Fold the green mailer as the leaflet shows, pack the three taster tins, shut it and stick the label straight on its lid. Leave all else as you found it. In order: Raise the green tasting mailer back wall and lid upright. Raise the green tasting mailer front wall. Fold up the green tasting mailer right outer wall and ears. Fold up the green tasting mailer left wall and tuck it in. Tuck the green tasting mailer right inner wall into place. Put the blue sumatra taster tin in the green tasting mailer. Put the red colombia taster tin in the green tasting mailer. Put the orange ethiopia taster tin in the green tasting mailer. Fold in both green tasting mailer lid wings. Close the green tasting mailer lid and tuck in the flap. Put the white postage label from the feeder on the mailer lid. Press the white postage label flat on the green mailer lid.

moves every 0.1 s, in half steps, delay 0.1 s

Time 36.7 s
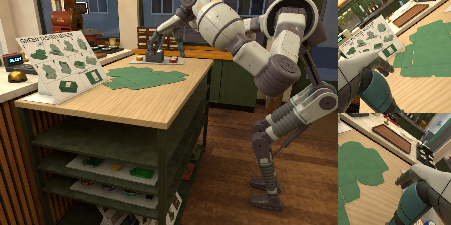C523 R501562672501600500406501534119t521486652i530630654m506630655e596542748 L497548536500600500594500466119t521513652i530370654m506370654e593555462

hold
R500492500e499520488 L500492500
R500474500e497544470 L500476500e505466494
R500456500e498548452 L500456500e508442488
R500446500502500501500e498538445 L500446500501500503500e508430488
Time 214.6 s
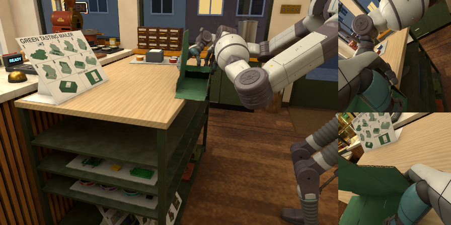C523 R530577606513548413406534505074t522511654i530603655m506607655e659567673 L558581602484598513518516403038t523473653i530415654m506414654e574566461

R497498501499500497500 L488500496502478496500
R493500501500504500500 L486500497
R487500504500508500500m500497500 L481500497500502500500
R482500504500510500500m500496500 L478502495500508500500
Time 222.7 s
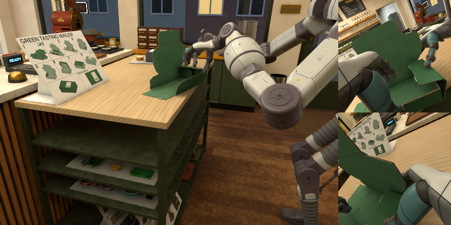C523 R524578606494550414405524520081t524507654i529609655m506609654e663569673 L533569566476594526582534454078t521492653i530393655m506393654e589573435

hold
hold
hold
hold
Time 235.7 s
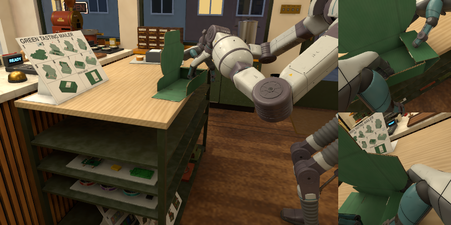C523 R524579601494554416404521521084t523505653i529610655m506610654e661569673 L545586564528595515591478464062t521483653i530401654m506400654e584570442

R495518493504484506500 L517502506500486500500
R496518494504488506500t482508498 L512504504498490499500m500503500
R497518496502492505500 L507502504498494499500
Rt482509498
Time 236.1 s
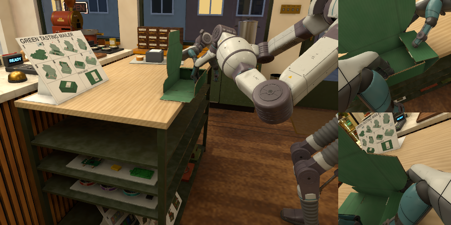C523 R524579600502554416403521511084t523505653i529610655m506610654e657568671 L549586565527595518594479473062t521483653i530401654m506400654e585572443

hold
Rt481509498
hold
R500518500504500506500m499499501 L495502502
R500520500504500509500t481510498 L485496504502500505500
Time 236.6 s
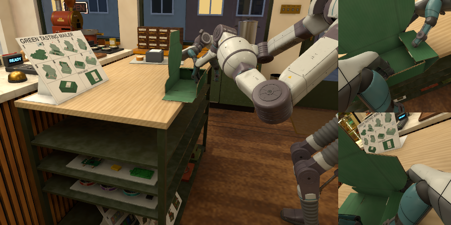C523 R524579600504554416403521509084t523505653i529610655m506610654e657568671 L549586565526595517594478474062t521483653i530401654m506401655e585572444

R502522501504500511500t481510497 L473484504504498513500m499501500
R502524501504500511500m500499500 L468450497505498521500m500499500
R502526501504500513500 L468416488507500521500m500498500
L465400476509500522500e483460471
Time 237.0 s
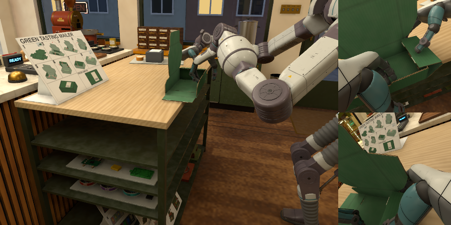C523 R524579600503554416402519509084t523506653i529610655m505610655e657568671 L545582565519596520596487475061t521483653i530401654m505403654e584571443

R500526500m501499499 L461410462509500522500e491460455
Rt479510498 L452438444512504526500e516470423
Rt478510498 L445466427514508530500e544480395
L439490413518510531500e568484375
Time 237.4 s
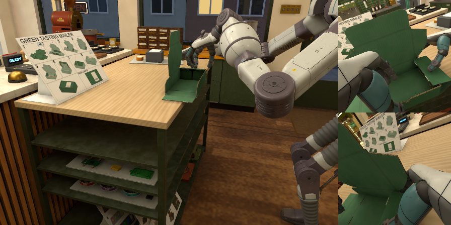C523 R524579600501555416402517510084t524506653i529610655m506610654e658569671 L537563558502597526596505473062t521483653i530401654m506401654e583563434

Rt478510498m500499500 L434500409519510534500e580482372
L432506408519512534500
Rt477510498 L428504417518510531500
L412508458511506519500
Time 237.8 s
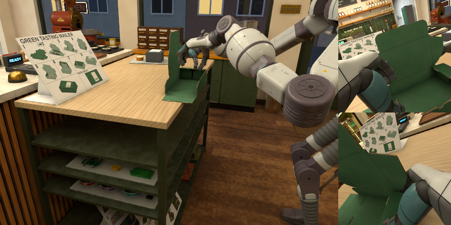C523 R524579600502555416402517510083t524506653i529610655m506610654e658569671 L524561541483591537590530468062t521483653i530401654m506401654e597559410

L398512502504502509500
L402514526
L419516524e466506541
L435514519
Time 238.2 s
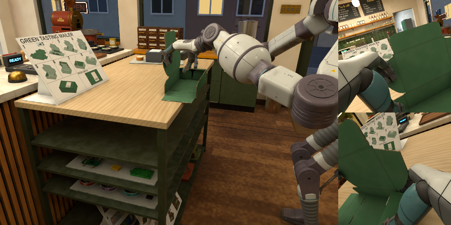C523 R524579600502555416402517510084t525506654i529610655m506610654e658569671 L506562537476587542586540467062t521483653i530401654m506402654e597559410

L443514507501500498500
L454522468503504486500m500498500
Ri501499500 L464530428505508473500
L479532427507508468500
